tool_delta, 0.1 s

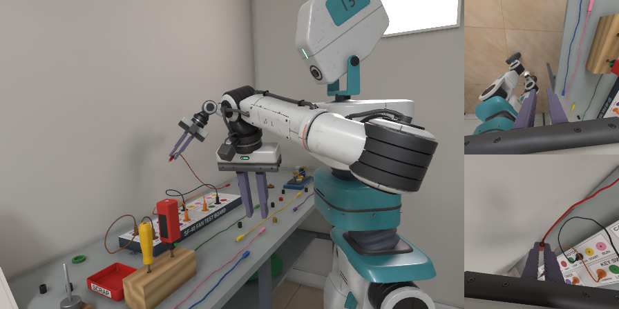R -264 219 1345, -63 75 -21, 76 65 4, 11. L 43 255 698, 10 96 27, -94 0 35, 24. Base. Camera 1324, -1 17 99, 100 6 0

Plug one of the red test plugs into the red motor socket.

R458494506498503466489 L500500500 B500500500
